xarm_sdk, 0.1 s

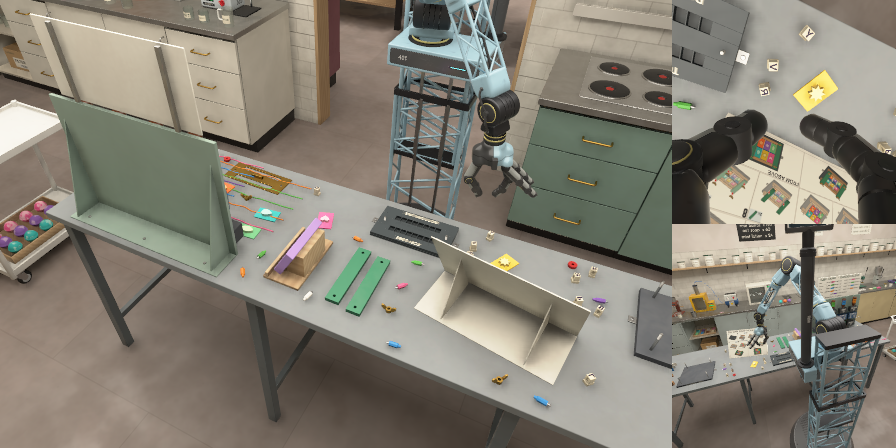R 556 392 254, -3 8 -100, -35 93 8, 26, tips 0 -26 176, 30 125 157, 0 24 178, -30 125 157. Base. Camera 1829 562 1192, -66 -36 -66, -47 88 -1
arm.set_servo_cartesian([555.6, 391.5, 253.6, 175.1, 0.0, -159.4])
arm.set_gripper_position(148)
arm.move_thumb(0.0, -26.2, 176.1)
arm.move_index(30.3, 124.7, 157.0)
arm.move_middle(0.0, 23.6, 178.2)
arm.move_ring(-30.3, 124.7, 157.0)
base.move(0.0, 0.0, 0.0)

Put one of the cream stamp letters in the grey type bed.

arm.set_servo_cartesian([555.7, 391.6, 231.3, 175.1, 0.0, -159.4])
arm.set_gripper_position(146)
arm.move_thumb(0.0, -26.1, 176.2)
arm.move_index(30.3, 124.7, 157.2)
arm.move_middle(0.0, 23.4, 178.3)
arm.move_ring(-30.3, 124.7, 157.2)
